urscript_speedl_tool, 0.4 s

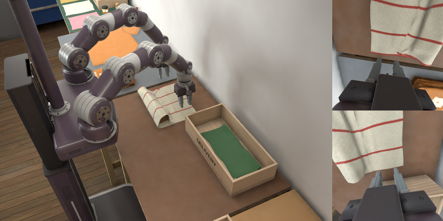R 34 1031 1215, 1 100 1, 92 -1 38, 35. L -77 1034 1477, 0 100 0, -93 0 -38, 35. Base. Camera 1923, -4 66 75, 100 6 0

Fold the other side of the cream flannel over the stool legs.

speedl(in_tool([0.001, 0.012, 0.007, 0.01, 0.00, 0.00]), a=5) # right
rq_move(160) # right
speedl(in_tool([0.000, -0.011, 0.006, -0.01, 0.00, 0.00]), a=5) # left
rq_move(161) # left
set_base([0.122, 0.000, 0.006])
